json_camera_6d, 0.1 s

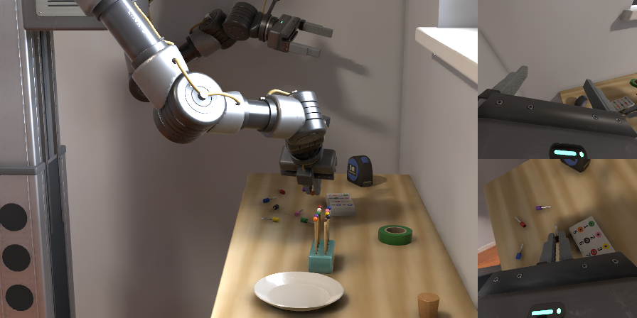R 160 63 1716, 18 58 80, 96 9 -28, 8. L 201 -284 1933, 94 28 -21, -33 51 -79, 110. Camera 509, -1 -97 -24
{"right": {"position": [0.160, 0.063, 1.716], "rotation": [0.230, -0.811, 0.538, 0.957, 0.087, -0.277], "gripper": 0.008}, "left": {"position": [0.201, -0.284, 1.933], "rotation": [0.113, -0.811, -0.574, -0.335, 0.513, -0.791], "gripper": 0.110}}

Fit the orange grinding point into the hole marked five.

{"right": {"position": [0.165, 0.037, 1.709], "rotation": [0.562, -0.734, 0.382, 0.797, 0.356, -0.489], "gripper": 0.000}, "left": {"position": [0.200, -0.284, 1.933], "rotation": [0.113, -0.811, -0.574, -0.334, 0.513, -0.791], "gripper": 0.110}}
